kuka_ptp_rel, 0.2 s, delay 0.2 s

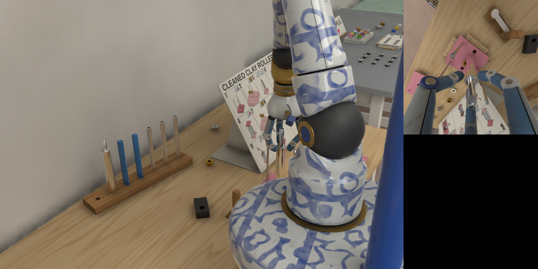R joints 42 24 -23 131 22 28 -77, 226 -296 176, 2 1 -100, 100 -8 2, 30, tips 0 -23 147, 20 11 147, -20 12 146. Torso joints 584. Base. Camera -45 716 785, 39 -78 -48, -90 -42 -5

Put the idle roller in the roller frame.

PTP_REL {A1 -2.23, A2 -3.91, A3 -2.17, A4 -0.88, A5 -3.80, A6 4.28, A7 3.52}
GRIP(29.4)
